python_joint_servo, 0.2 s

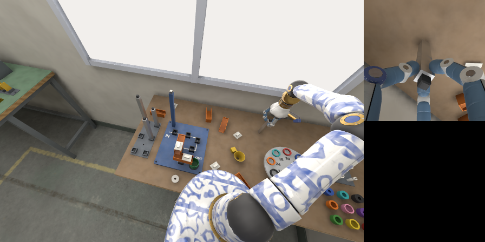R joints 48 60 46 77 -45 62 -105, 584 -207 126, 0 0 -100, -34 94 0, 18, tips 0 -16 145, 15 7 146, -17 8 146. Torso joints 581. Base. Camera 10 168 814, 55 13 -82, 24 -97 0
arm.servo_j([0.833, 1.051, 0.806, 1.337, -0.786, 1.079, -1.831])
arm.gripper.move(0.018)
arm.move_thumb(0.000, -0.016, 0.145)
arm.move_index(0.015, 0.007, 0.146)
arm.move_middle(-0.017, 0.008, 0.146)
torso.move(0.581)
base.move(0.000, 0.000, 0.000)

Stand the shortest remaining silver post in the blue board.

arm.servo_j([0.840, 1.021, 0.819, 1.338, -0.768, 1.105, -1.839])
arm.gripper.move(0.003)
arm.move_thumb(0.000, -0.010, 0.143)
arm.move_index(0.004, 0.003, 0.141)
arm.move_middle(-0.007, 0.004, 0.141)
